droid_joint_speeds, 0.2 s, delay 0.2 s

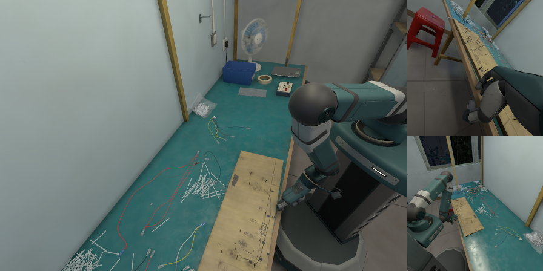R joints 2 67 149 -77 1, 342 8 -4, 8 0 -100, 100 -4 8, 22, tips 17 22 106, 16 73 111, 6 44 74. Torso joints 661. Camera 732 269 775, -20 -71 -68, -94 34 -8

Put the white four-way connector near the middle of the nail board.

[0.00, -0.04, 0.01, 0.03, 0.00, 0.76, 0.000, 0.000, 0.000, 0.012, -0.049, -0.024, 0.000, 0.000, 0.000, 0.100]
